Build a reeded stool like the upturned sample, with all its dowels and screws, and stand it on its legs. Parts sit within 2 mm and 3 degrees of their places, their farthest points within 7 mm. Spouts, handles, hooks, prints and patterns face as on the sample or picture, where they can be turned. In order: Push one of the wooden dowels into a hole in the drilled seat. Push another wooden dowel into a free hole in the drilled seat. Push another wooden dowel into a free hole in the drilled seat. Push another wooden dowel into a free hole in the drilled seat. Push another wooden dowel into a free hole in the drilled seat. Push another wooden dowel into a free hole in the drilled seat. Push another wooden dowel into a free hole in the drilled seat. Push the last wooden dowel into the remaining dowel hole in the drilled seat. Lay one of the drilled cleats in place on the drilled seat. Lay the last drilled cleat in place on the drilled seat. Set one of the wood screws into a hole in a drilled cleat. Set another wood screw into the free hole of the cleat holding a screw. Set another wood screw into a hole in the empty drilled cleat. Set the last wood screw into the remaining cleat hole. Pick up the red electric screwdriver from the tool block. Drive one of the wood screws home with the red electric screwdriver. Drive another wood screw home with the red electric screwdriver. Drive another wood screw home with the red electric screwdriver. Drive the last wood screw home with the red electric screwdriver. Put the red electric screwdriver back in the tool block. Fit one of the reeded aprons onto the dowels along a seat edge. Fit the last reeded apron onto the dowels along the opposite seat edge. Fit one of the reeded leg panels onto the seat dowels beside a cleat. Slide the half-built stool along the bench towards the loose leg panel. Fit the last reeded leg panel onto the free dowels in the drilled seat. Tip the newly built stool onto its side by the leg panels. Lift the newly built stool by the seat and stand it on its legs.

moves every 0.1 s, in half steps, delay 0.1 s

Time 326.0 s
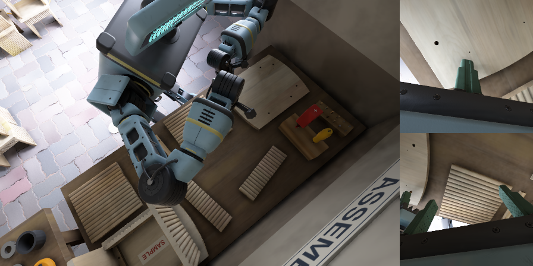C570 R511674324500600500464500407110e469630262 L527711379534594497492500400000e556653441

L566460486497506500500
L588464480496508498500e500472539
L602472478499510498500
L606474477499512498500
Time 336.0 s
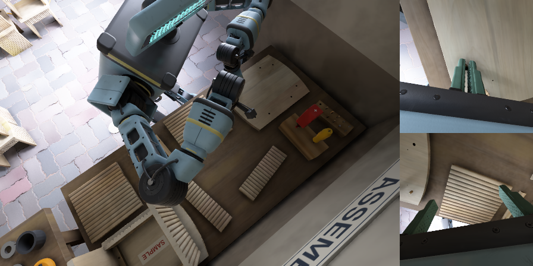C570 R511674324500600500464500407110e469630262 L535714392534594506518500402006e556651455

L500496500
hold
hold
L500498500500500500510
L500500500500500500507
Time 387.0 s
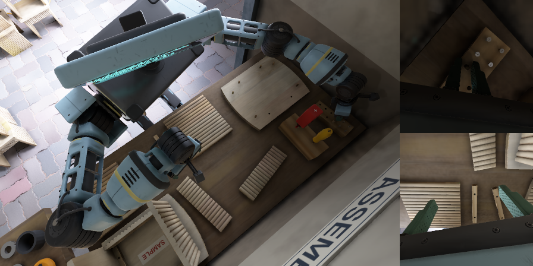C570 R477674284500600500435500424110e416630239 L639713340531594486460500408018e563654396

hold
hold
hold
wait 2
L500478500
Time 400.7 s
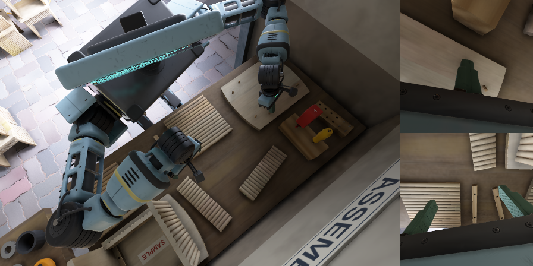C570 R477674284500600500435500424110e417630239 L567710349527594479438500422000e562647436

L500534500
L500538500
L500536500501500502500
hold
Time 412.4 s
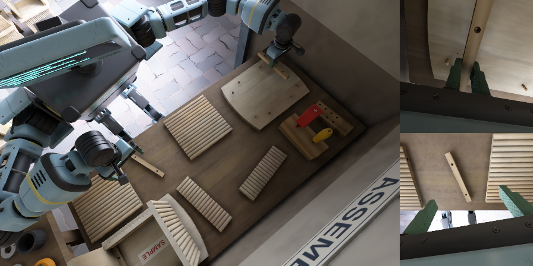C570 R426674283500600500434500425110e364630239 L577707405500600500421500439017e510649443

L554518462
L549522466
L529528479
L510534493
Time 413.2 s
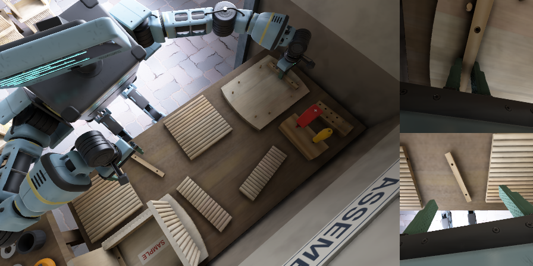C570 R425674283500600500434500425110e364630239 L587716398500600500421500439017e514654425

hold
R502498482498500497500 L500508500500500500510
R503496459494500492500 L500504500500500500508
R504494436489500488500 L500482500
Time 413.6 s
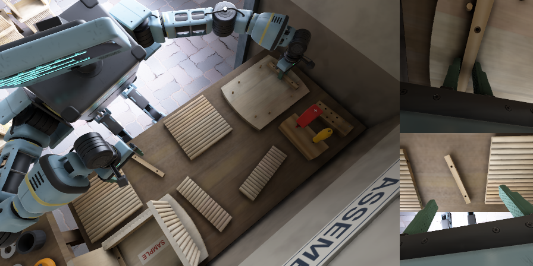C570 R426673279503600498434500425110e361630238 L587716398500600500421500439025e514654425

R502490420487500485500 L496458498500502500504
R501488411486500483500 L474448484498512501500
R502490408486500483500e442510494 L449452470501524504500e491470543
R502490413486500483500e450508498 L432458462502530506500
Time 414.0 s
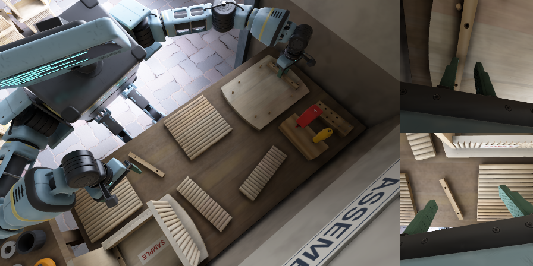C570 R426671260514598488434500425110e350633236 L581707394499600500415499447029e513649431

R504490422487500485500e457512498 L420462456502534506500
R502494440490500490500e467510499 L417466455500536507500
R501494460494500492500 L419466454500538507500
R501496480 L421468453502538506500
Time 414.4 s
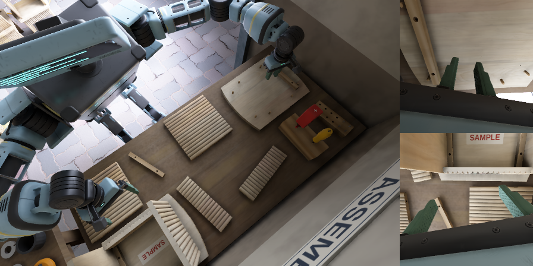C570 R426670247523596481434501425110e342635236 L564699385495600502404496471029e511646438

L419470451502536506500
R502500499 L419472451502536506500
L421474453501538504500
Re500500500 L422476452501538504500e501486492
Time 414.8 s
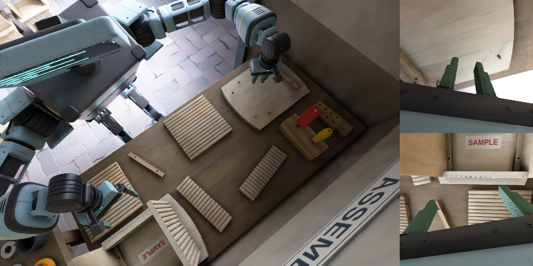C570 R426670246523595481434501425110e342635236 L546693375493600505400493498029e511644439

L422478452501536504500e502484486
L422482452500536503500e505488479
L424484451501536502500e506490474
L426484450501536502500e507488468
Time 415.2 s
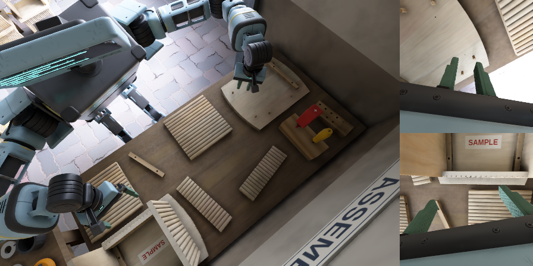C570 R426670246523595481434501425110e342635236 L529689365493599508404491526029e512641434

L427486451500536503500
L425490452500538503500
L427492451500538500500
L427494449498536501500
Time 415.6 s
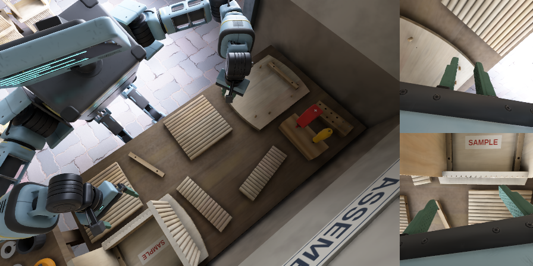C570 R426670246523595481434501425110e342635236 L513686354495599510415490551029e513639426

L428496450498536501500e504488451
L430498449498536501500e503486444
L430498449497536500500e501490438
L432502448497536500500e498492435
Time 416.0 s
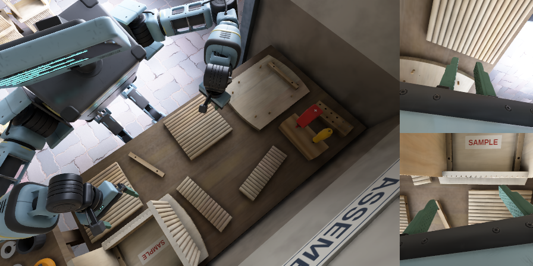C570 R426670246523595481434501425110e342635236 L498685343497599510432491573029e514637414

L432504448497538500500
L433506447497538500500
L433510447497536500500
L434512448497536500500
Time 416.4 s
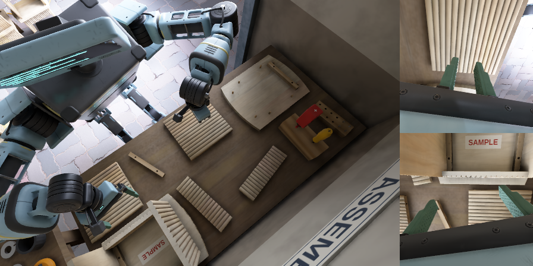C570 R426670246523595481434501425110e342635236 L483687332500600509455492589029e513637399

L436514447497536500500e483496431
L438514446498536501500
L438516446498536501500
L438518446496536501500
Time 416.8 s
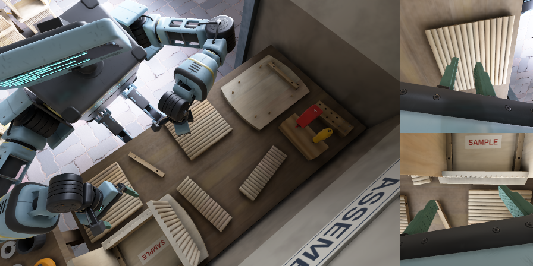C570 R426670246523595481434501425110e342636236 L469690321502600507481493598029e508637383

L439522445496536501500
L440524442496536501500
L440526442496536501500e465512436
L441526444497536502500e462512439
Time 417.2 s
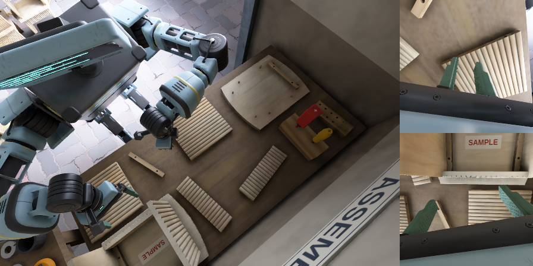C570 R426670246523595481434501425110e342636236 L456695308503600504509496600029e501640368

L444528444497536502500e460514443
L446532445497536502500
L446532445497536502500
L451532451497532502500
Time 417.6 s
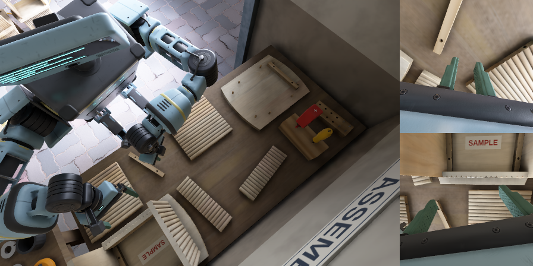C570 R426670246523595481434500425110e342634236 L443702296502600502536498593029e491645355

L459524456497528502500
L467520464497522502500
L477516474498516501500
L488510486498508501500
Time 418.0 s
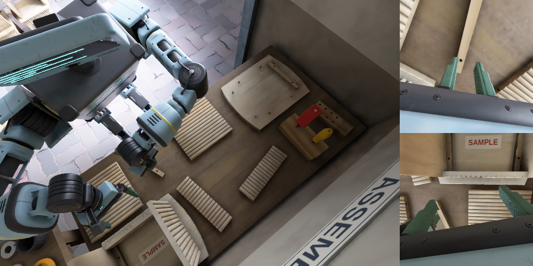C570 R426670246523595481434500425110e342634236 L436707288500600500551500586029e484648349

hold
hold
hold
hold
hold
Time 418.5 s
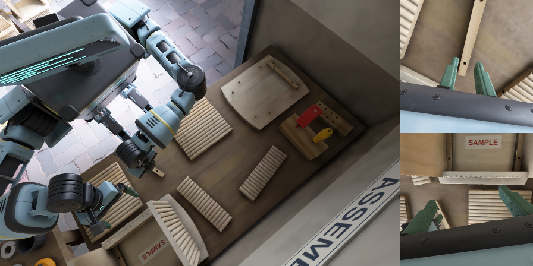C570 R426670246523595481434501425110e342634236 L435707288500600500552500585029e484649349

L487510509
L473522517
L463530521
L463532521
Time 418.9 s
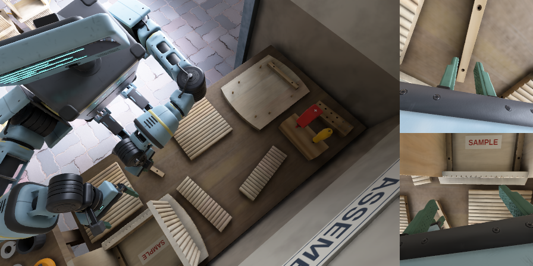C570 R426670246523595481434501425110e342634236 L431711291500600500552500585029e483651348

L473534517
L482536510
L492532503
L497526502
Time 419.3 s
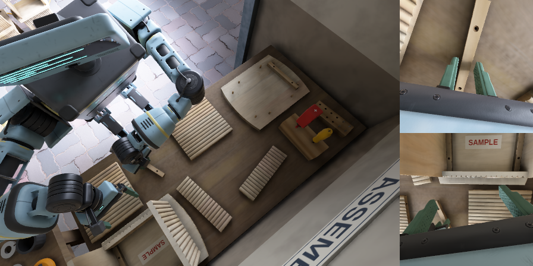C570 R426670246523595481434501425110e342634236 L426718293500600500552500585029e482655347

L500516500
hold
L500500500
L500500500500498500471
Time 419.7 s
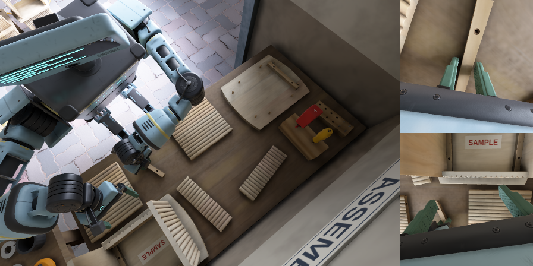C570 R426670246523595481434501425110e342634236 L426720293500600500552500585029e482657347

hold
hold
hold
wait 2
L500476500
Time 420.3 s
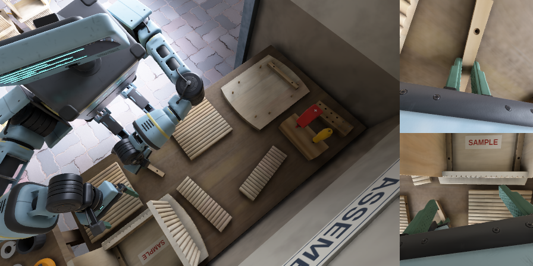C570 R426670246523595481434501425110e342634236 L426720293500600500551500586017e482657347

L501450502e502468499
L509436509500492500500e513458508
L518436519501484502500e520462515
L531446530503474500500
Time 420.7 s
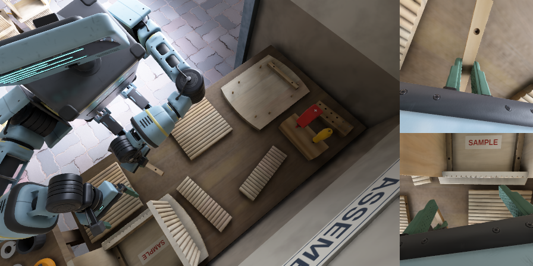C570 R426670246523595481434501425110e342634236 L427710295500600499548501588017e485649349

L537456535503466500500
L540464540501464502500
L540466540501464502500
L542470542500462500500
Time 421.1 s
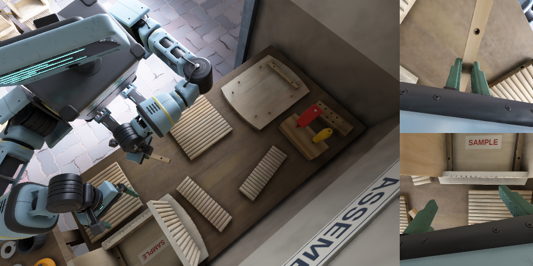C570 R426670246523595481434501425110e342634236 L436701302499600500525500597017e493645357

L542470542502462499500
L543472543503464500500e533478547
L544474542501464502500e535480554
L544478542501462502500e535486556
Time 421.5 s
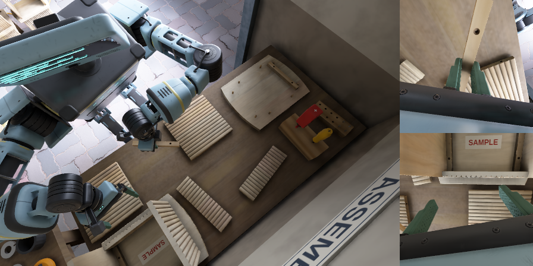C570 R426669246523595481434501425110e342634236 L445694312499600500497500600017e501641368

L544480542500462500500e528486554
Re503498500 L547482543502464499500
L547486543503464500500
L548488544501464502500e526490565
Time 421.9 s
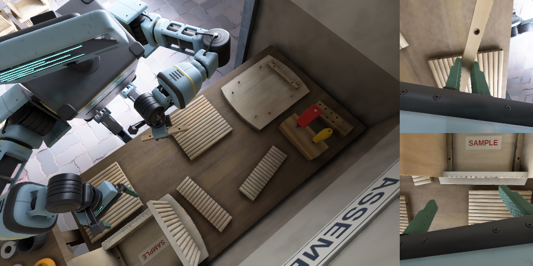C570 R426670246523595481434501425110e342635236 L455690321499600500469499595017e507640380

L547484543500462500500
L548492544500462500500
L550496543500464500500
L552496542500464500500
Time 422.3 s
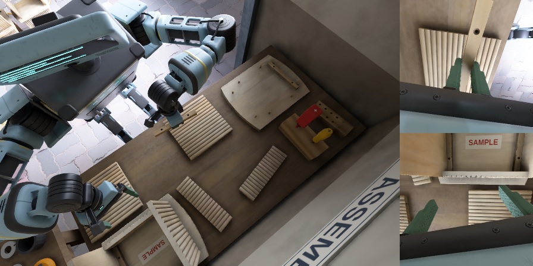C570 R426670246523595481434501425110e342634236 L466688330499600500443500582017e512638395

L551498545501464502500
L551500545501462502500
L553502544502462499500
Re500502500 L554504543502464499500e502500565
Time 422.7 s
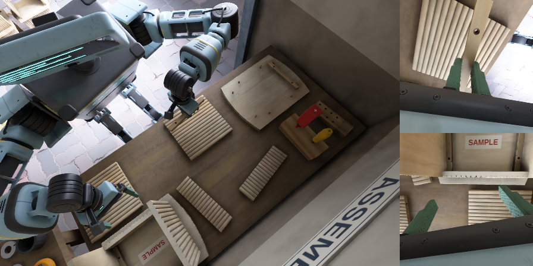C570 R426670246523595481434501425110e342634236 L477687340498600499422499563017e514639410

L554506543500464500500e498498567
L553508544500462500500
L554508543502462499500
L555512544502464499500
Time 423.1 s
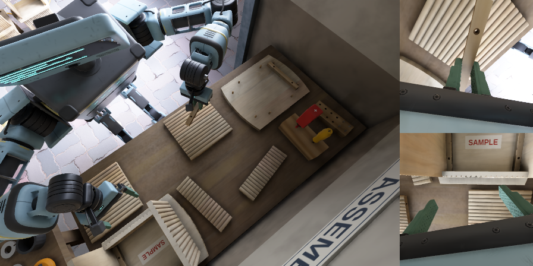C570 R426669246523595481434501425110e342634236 L489689349499600499408499539017e514640424

L557514543500464500500
L557516543500462500500
L557516543500462500500
L556516541502464499500
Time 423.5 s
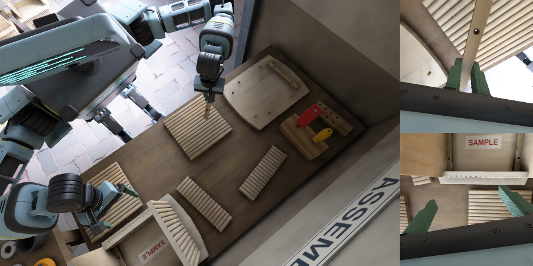C570 R426670246523595481434501425110e342634236 L501692358499600499401499511017e512644437

L556516541502464499500
L558518540500462500500
L558520540500462500500e486502539
L559520542500464500500
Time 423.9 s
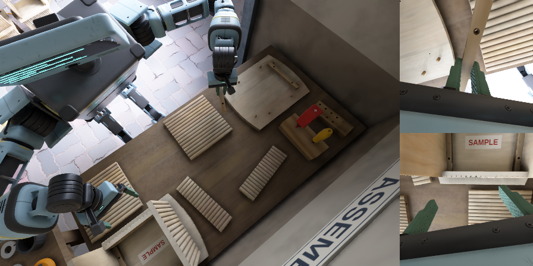C570 R426670246523595481434501425110e342634236 L513696367499600499401499483017e508646446

L558520540500464500500
L555520537502464499500
L551520535502468499500
L547518533500470500500
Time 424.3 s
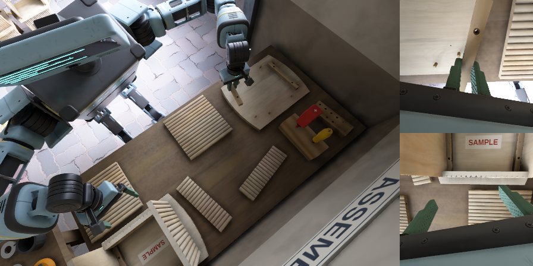C570 R426670246523595481434501425110e342634236 L526701376500600500410500457017e506648451

L542516529500474500500
L533514523500478500500
L526510516500484500500
L514506510502492499500
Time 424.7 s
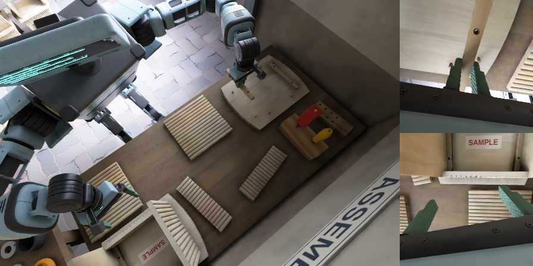C570 R426670246523595481434501425110e342634236 L534704381499600500419499441017e505649453

L504502502
hold
hold
L507504478
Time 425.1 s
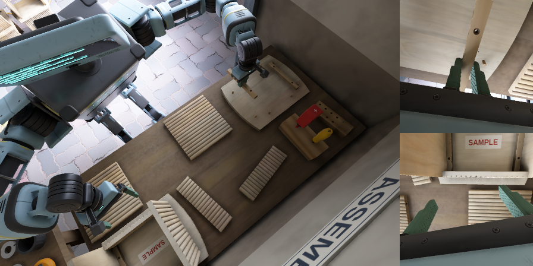C570 R426670246523595481434501425110e342634236 L535705382500600501420500440017e505649453

L513510456
L520514442
L521514436497500500500e525496441
L521518439
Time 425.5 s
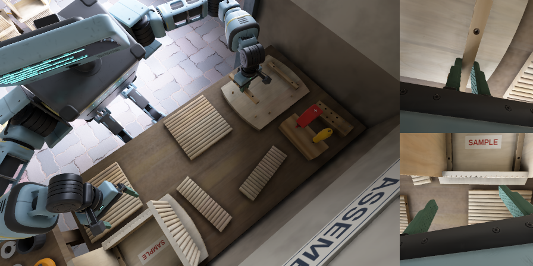C570 R426670246523595481434501425110e342634236 L539707372500600501420500440017e510649442

L519522447
L510530469
L503532490
L500528500
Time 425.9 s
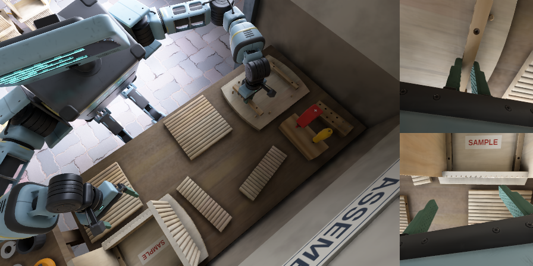C570 R426670246523595481434501425110e342634236 L541712363500600500420500440017e512651435

L501520502
L500512500
hold
hold
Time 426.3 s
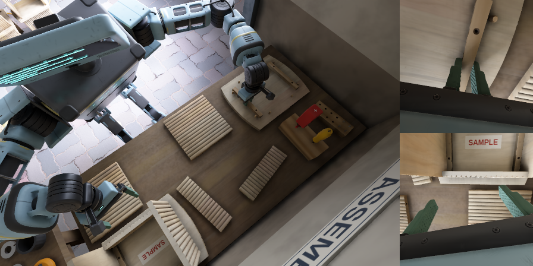C570 R426670246523595481434501425110e342634236 L542716363500600500420500440017e512652434

R502478499495500493500 L500506500500500500510
R503454498490500485500 L500502500500500500508
R506432498485500479500 L498484501
R506422498484498477500 L496460498
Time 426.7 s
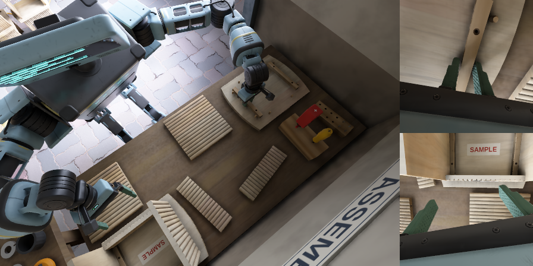C570 R427661245532591474434502425110e340633237 L542715363500600500420500440025e512651435

R503430498486498480500 L482450481494500495500
R503452498491500487500e489482505 L465450461489500488500
R503476498495500493500 L450454442487500482500
L440458432486500480500e504482485
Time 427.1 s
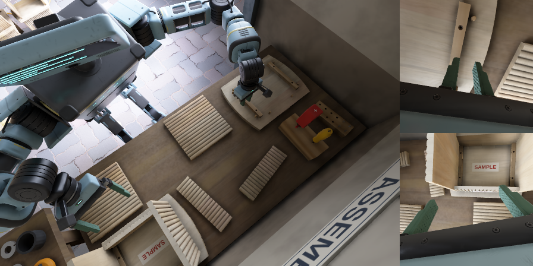C570 R428650245542585468435503424110e337629238 L535704356508599494420503440025e512648435

L436460430483500480500e504478475
L436460430483500480500
L438460429483500480500
R500504500500500500500 L436464430483500480500
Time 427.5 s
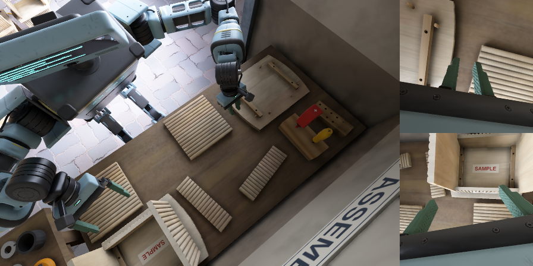C570 R428650245541585468435503424110e337629238 L521696341524595482421508439025e514645428

L438456429483500480500
L436456430483500480500e504474433
L436458430483500480500
L437458432483500480500
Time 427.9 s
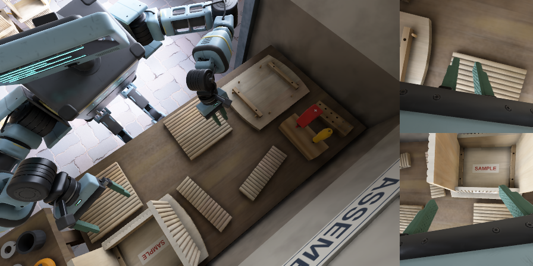C570 R428650245542585468435503424110e337629238 L507686325538587470423513437025e514640414

L440460435485500482500
L443464440486500483500e488478420
L457472452490500485500e488478438
L471482469493500490500e491486460
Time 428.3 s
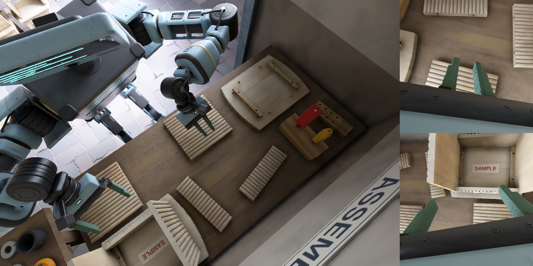C570 R428650245542585468435503424110e337629238 L495678313550578462425516436025e512635397

L487490485497500495500e496496481
R500498500 Le499498496
hold
hold
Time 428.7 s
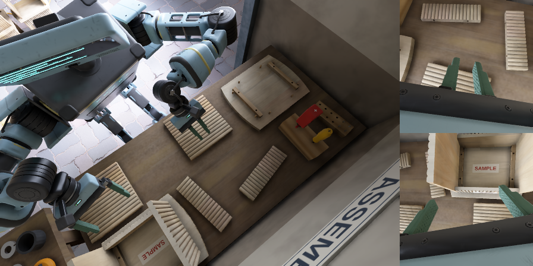C570 R428650245542585468435503424110e337629238 L493677311551576460425517436025e511635395

L500500500
hold
B501501500
B504505500
B508510500
B513515500
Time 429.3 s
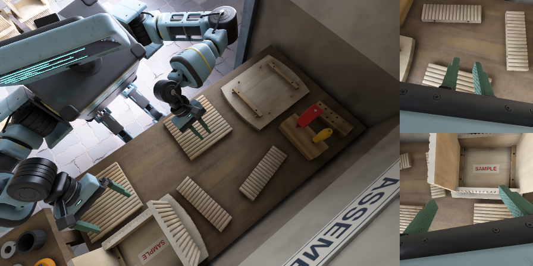C570 R430650245542585468435503424110e340629238 L496677311551576460425517436025e514635395

B517520500
B520525500
B523528500
B526531500
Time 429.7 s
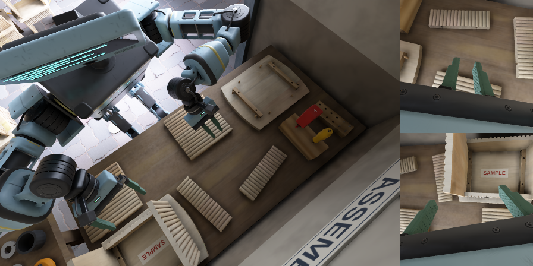C570 R443650248542585468435503424110e353629241 L509677313551576460425517436025e527635397

B528533500
B529535500
B530536500
B530537500
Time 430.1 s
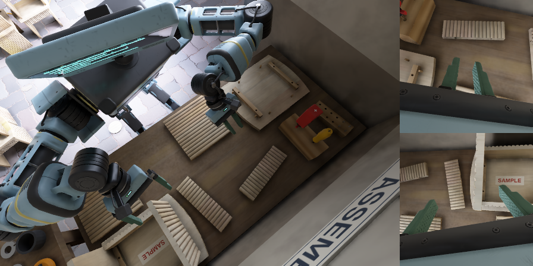C570 R463650251542585468435503424110e372629244 L529677317551576460425517436025e547635401

B530537500
B529535500
B527533500
B525530500
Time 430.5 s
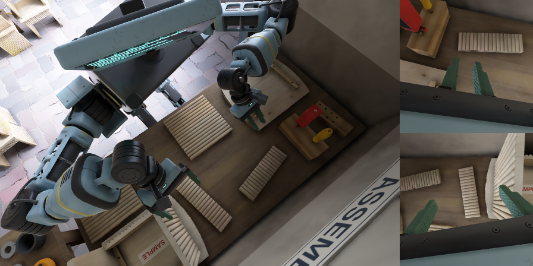C570 R483650254542585468435503424110e392629247 L549677320551576460425517436025e566635404

B522527500
B519523500
B515518500
B511513500
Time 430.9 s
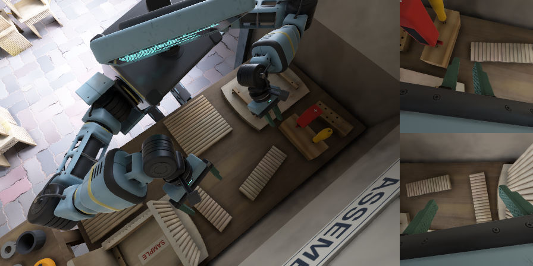C570 R496650257542585468435503424110e405629250 L562677322551576460425517436025e580635406

B507509500
hold
hold
hold
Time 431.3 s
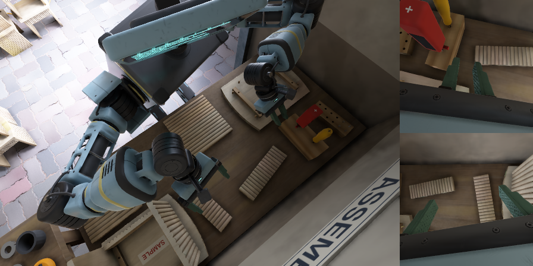C570 R499650257542585468435503424110e408629250 L565677323551576460425517436025e582635407

hold
hold
hold
hold
